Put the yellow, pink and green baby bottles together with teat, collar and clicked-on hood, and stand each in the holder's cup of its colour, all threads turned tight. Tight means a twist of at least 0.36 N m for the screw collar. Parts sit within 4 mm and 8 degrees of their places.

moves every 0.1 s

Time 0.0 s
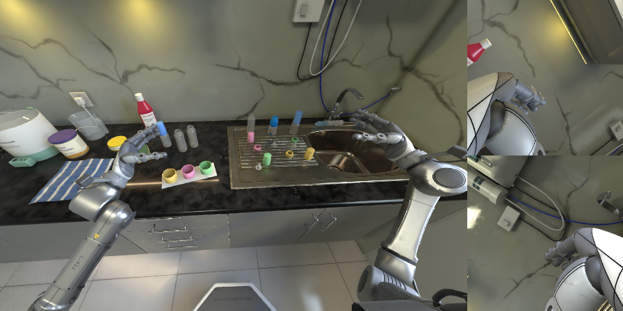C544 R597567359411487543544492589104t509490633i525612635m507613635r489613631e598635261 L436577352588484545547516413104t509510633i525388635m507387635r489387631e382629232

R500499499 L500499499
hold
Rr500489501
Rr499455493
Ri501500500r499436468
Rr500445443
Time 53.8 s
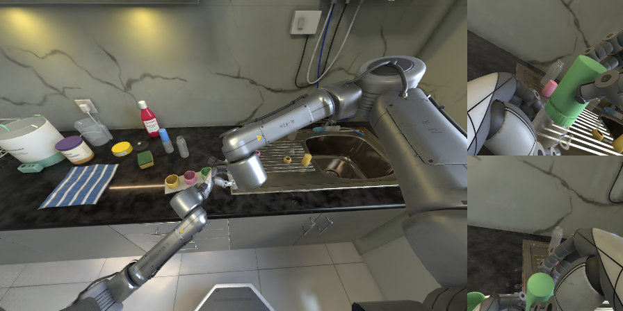C544 R496608355469589532533479592027t515527634i527570635m507570635r489546560e576530336 L498631357591535523523503403031t515474633i524428635m507425635r490425631e407640254

R504501505493501505500t501542482 Lt493462486
R504501504492501506500t501542482 Lt493463486
R503502502494500505500t501542482 Lt493463486
R501502500496500504500t501542482 Lt493463486
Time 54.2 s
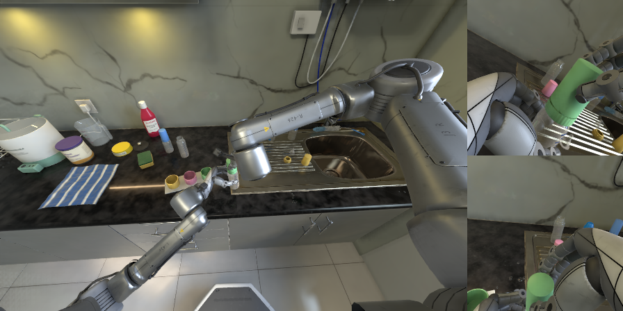C544 R496608356462590523535490593027t515527634i527570635m507571635r489546560e582531335 L498631357591535523523503403031t515473633i524428635m507425635r490425631e407640254

Rt501542482 Lt493463486
Rt501542482 Lt493463486
Rt501542482 Lt493463486
Rt501542482 Lt493463486
R500502499t501541482 Lt493463486
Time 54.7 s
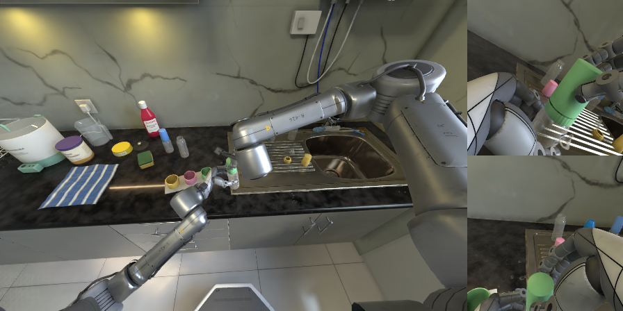C544 R496609356461589523535492593027t515527634i527570635m507571635r489546560e584532335 L498631357591535523523503403031t515473633i524428635m507425635r490425631e407640254

R501506499t501541482 Lt493463486
R501509499500501500500t501541483 Lt493463486
R501512499t501541483 Lt493463486r500507498
R501514500500502499500t505542482i496480492 Lt493463486
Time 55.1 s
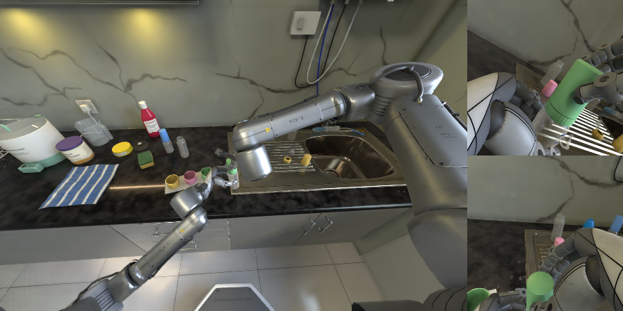C544 R497609357461589524536491593027t515528634i527571635m508571635r489546560e584533335 L498632358591535523523504403031t515473633i524428635m507425635r490425631e407640255

R501515500t505542482 Lt493463486
R500515500t505542482 Lt493463485m500514494
R500515500499501499500t505541483 Lt493463485
R500512500499502499500t505541483e494505502 Lt493463485
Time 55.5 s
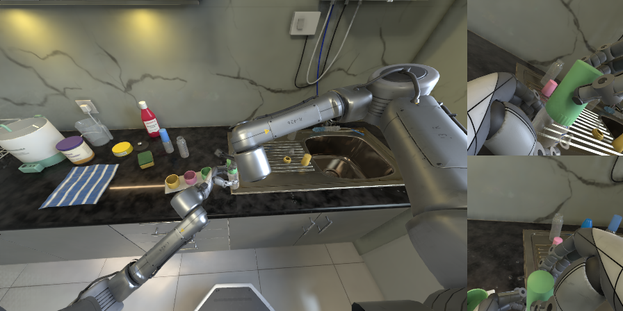C544 R497610357462589525538491592027t515529633i528572635m508572635r489546560e583533336 L498632358591535523523503403031t515473633i524427635m507425635r489425631e407640255

R499507500t505541483 Lt493463486
R498501500499501499500t505541483 Lt493463486r500507499
R498496500t505541483 Lt493463486m499514495
R498496499500502500500t505541483 Lt493463486
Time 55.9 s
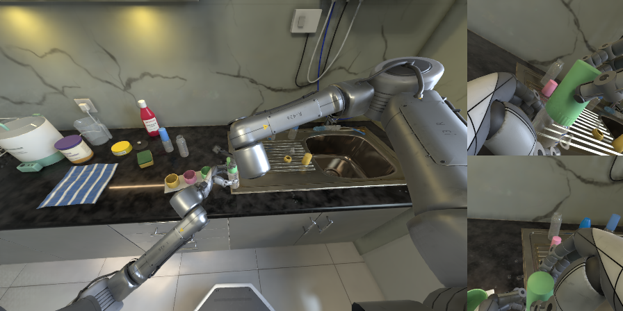C544 R497608356463590524539492592027t515528634i527572635m508572635r489546560e582530335 L498630357591535523523503403031t515473633i524428635m507425635r489425631e407640255

R499499499t505541482 Lt493463486
R500500498t505541482 Lt493463486i499521493
Rt505541482 Lt493463486
R501500499501501500500t505541482 Lt493463486
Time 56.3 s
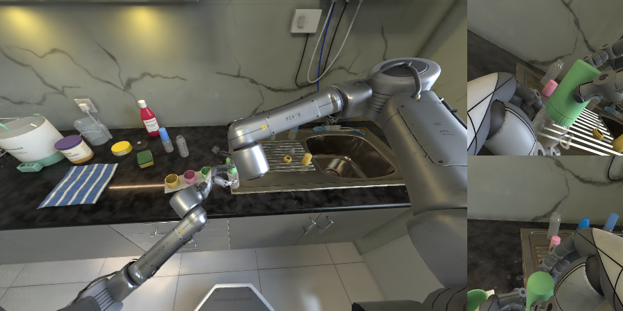C544 R497608356463590525541492591027t515528633i527572635m508572635r489546560e581531335 L498630357591535523523503403031t515473633i526428635m507425635r489425631e407640254

Rt505541482 Lt493463486i497520493
Rt505541482 L500499499t493463486
Rt505541482 Lt493463486
R500500500t505541482 Lt493463486
Rt505541482 L500500499t493463486r501508498
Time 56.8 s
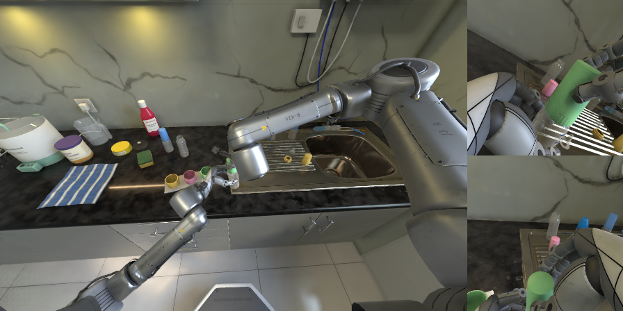C545 R497608356463589525541491591027t515528633i527572635m508572635r489546560e581531335 L498630357591535522523503403031t515473633i526428635m507425635r489425631e407640254

Rt505541482 Lt493463486
Rt502524493i497488497m499488496 Lt495479494i498512497m500508498r500504499
R500500499500501500500t500502500i500499500m500499500 Lt499498500i500501500m500501500r499500500
R500500499501503500500t500499500i500501500m500501500 Lt500501500i500499500m500499500r499499500
R500501499501503500500
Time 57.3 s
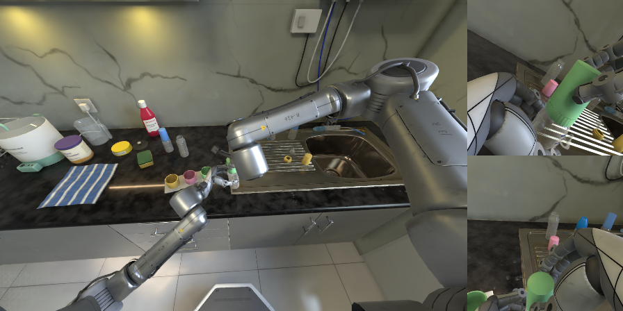C545 R497608356463589525542492590029t515527634i527572636m507572636r489546560e580531335 L498630357591535522523503403034t514475633i526427636m507424635r489424631e407640254

R500501499501503500500t500500499i500501500m500501500 Lm500501499
R500500499500503500500m500501500 Lt500496500i499503499m499502499r500499500
R503496499t499497500i500504500m500504500 Lt501489499i498507499m499504499r500501500
R509488499500501500500t499493500i499508499m500508499r500498505 Lt502481497i498511498m499506499
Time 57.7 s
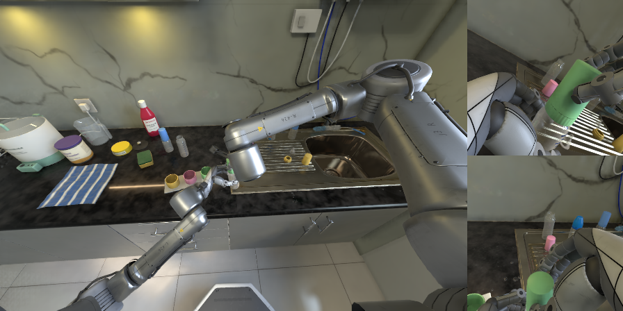C545 R497608356464589527546491588033t514525633i528574636m508575636r489546560e580531336 L498630357591535523523503403036t514476634i525426635m507423635r489422631e407640254

R520480500t498489501i499510500m500510500 Lt502475494i498514496m499508498r500503500
R533476504i499510500m499510500r500500507 Lt502478494i499512496m500507498
R542475509t499495500i499506500r500499506 Lt501483496i499510497m500506498
R543474514t500499500i499503500r500499506 Lt500486497i499508498m500504499
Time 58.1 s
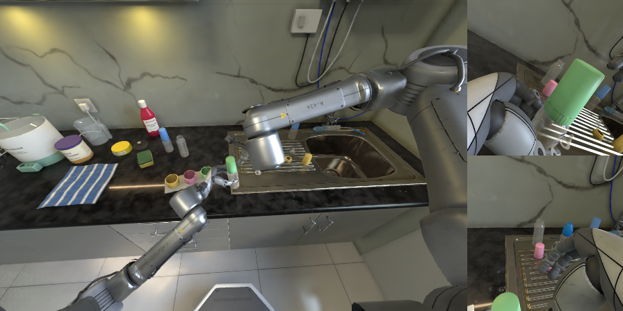C545 R509599358464589528546491588055t513515634i526586635m507586635r489545567e594524329 L498630357591535523523503403032t515474634i525427635m507424635r489423631e407640254

R538477514 L497497501t500488498i499507499
R529483510 L489493504t500489498
R518489506 L480486508500498501500t500490498i499506499m500503499
R508494503 L471478512500497503500t500491498i499505499
